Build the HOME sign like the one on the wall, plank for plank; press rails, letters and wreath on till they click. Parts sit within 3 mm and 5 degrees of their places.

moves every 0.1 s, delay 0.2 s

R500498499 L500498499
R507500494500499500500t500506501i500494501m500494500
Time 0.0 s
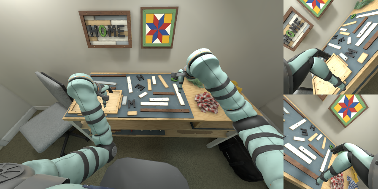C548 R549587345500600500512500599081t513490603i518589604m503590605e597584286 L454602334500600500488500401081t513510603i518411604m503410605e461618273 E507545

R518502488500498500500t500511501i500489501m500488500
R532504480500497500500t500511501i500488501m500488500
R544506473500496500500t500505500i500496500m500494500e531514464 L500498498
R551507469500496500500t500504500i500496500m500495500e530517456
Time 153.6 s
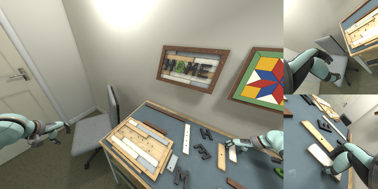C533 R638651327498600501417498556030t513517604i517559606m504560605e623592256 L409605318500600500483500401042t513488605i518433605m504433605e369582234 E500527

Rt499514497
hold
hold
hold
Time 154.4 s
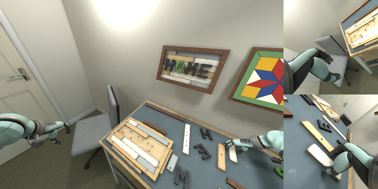C533 R638650327498600501417498556030t512517604i518559605m504560606e623592256 L409605318500600500483500401042t513488605i518433605m504433605e369582234 E500527

R500480499
R499487499
hold
hold
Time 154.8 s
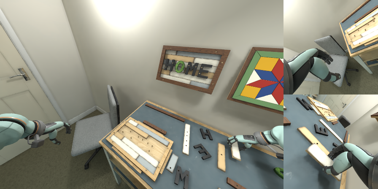C533 R638642327498600501417498556030t512517604i518559605m504560606e626589253 L409605318500600500483500401042t513488605i518433605m504433605e369582234 E500527

hold
B502503496
B508514484
B516527469
B523537457
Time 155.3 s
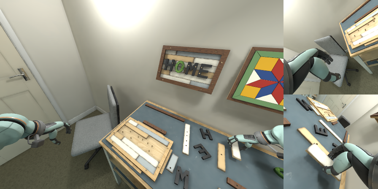C533 R637642327498600501417498556030t512517604i518559605m504560606e625588253 L409605319500600500483500401042t513488605i518433605m504433605e369582235 E500527

B526542451
B526541452
B521534460
B514523473
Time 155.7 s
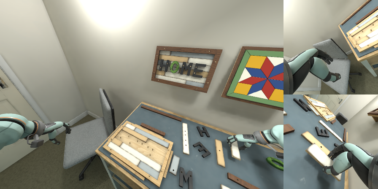C533 R637641328498600501417498556030t512517604i518559605m504560606e626588253 L408605319500600500483500401042t513488605i518433605m504433605e369582234 E500527

B506510488
hold
hold
hold
